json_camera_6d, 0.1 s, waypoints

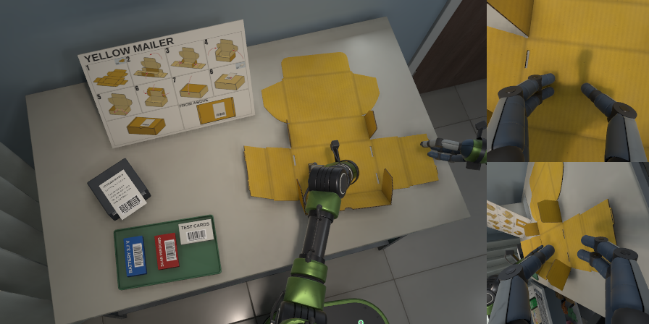R 502 -38 1343, -72 -10 69, 64 29 71, 37, tips 0 -29 145, 12 28 147, -12 21 146. L 228 17 1398, -17 -10 98, 98 -13 16, 40, tips 0 29 145, 12 -27 146, -12 -28 147. Base. Camera 2144, 1 -33 -94
{"right": {"position": [0.502, -0.038, 1.343], "rotation": [0.273, -0.951, 0.145, 0.639, 0.292, 0.712], "gripper": 0.037, "thumb": [0.000, -0.029, 0.145], "index": [0.012, 0.028, 0.147], "middle": [-0.012, 0.021, 0.146]}, "left": {"position": [0.228, 0.017, 1.398], "rotation": [-0.117, -0.986, -0.117, 0.978, -0.134, 0.157], "gripper": 0.040, "thumb": [0.000, 0.029, 0.145], "index": [0.012, -0.027, 0.146], "middle": [-0.012, -0.028, 0.147]}, "base": [0.000, 0.000, 0.000]}

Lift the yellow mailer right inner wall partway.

{"right": {"position": [0.531, -0.038, 1.353], "rotation": [0.273, -0.945, 0.182, 0.672, 0.323, 0.666], "gripper": 0.039, "thumb": [0.000, -0.030, 0.145], "index": [0.012, 0.028, 0.146], "middle": [-0.012, 0.026, 0.147]}, "left": {"position": [0.229, 0.021, 1.406], "rotation": [-0.111, -0.988, -0.104, 0.977, -0.128, 0.172], "gripper": 0.052, "thumb": [0.000, 0.042, 0.147], "index": [0.012, -0.027, 0.146], "middle": [-0.012, -0.028, 0.147]}, "base": [0.000, 0.000, -0.001]}
